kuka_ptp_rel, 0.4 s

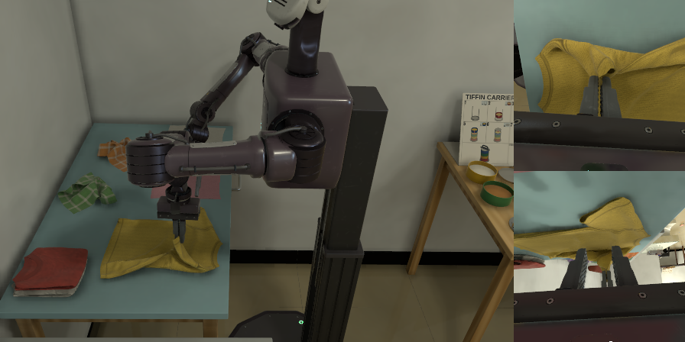R joints 56 78 -99 111 -25 25 31, 352 -179 933, 5 79 -62, -100 7 0, 30. L joints 92 11 -115 107 -76 -5 91, 360 56 951, 1 18 -98, 100 -6 0, 3. Torso joints 848. Base. Camera 205 1037 1868, -4 -82 -57, -100 2 4

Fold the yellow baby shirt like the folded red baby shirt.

R: PTP_REL {A1 0.10, A2 0.10, A3 0.06, A4 0.19, A5 -0.11, A6 -0.06, A7 0.10}
L: PTP_REL {A1 2.50, A2 -12.13, A3 -6.68, A4 -7.07, A5 2.83, A6 5.92, A7 4.18}
L: GRIP(0.0)
SET_torso({t1 -1.0})
